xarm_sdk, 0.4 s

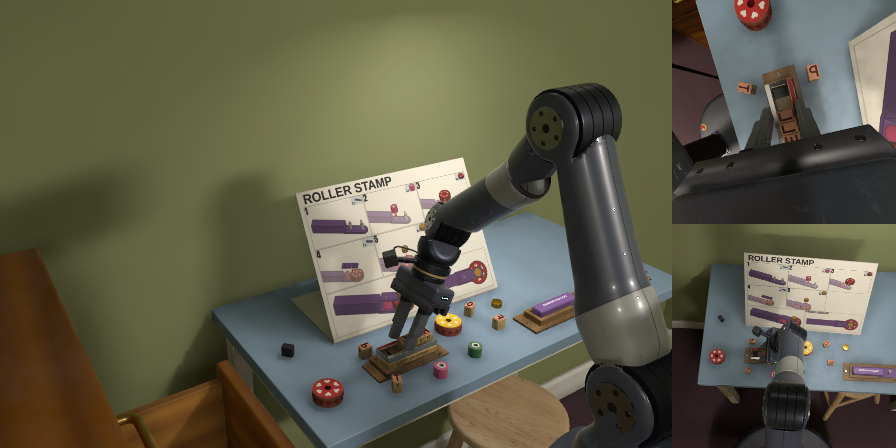R 473 -63 56, 12 40 -91, 95 -32 -1, 33. Base. Camera -54 778 743, 57 -70 -42, -78 -63 0
arm.set_servo_cartesian([472.8, -62.6, 56.5, -179.3, -24.7, 71.0])
arm.set_gripper_position(254)
base.move(0.0, 0.0, 0.0)

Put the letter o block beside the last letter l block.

arm.set_servo_cartesian([473.1, -64.1, 72.9, -179.3, -24.7, 70.8])
base.move(0.0, 0.1, 0.0)
